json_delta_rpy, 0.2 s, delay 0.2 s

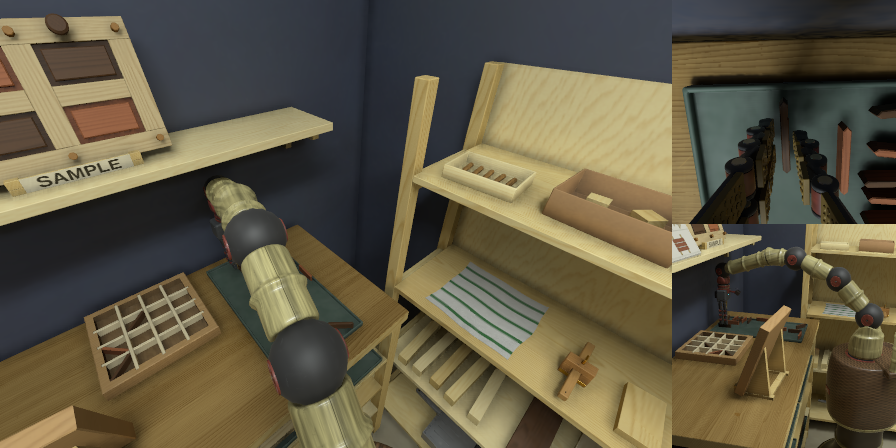R 693 -418 48, -1 0 -100, -34 -94 0, 17. Base. Camera 21 109 771, 38 -71 -59, -88 -48 0

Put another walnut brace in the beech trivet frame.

{"arm": {"position": {"x": -0.1, "y": 0.6, "z": -2.9}, "grip": 0.15}}
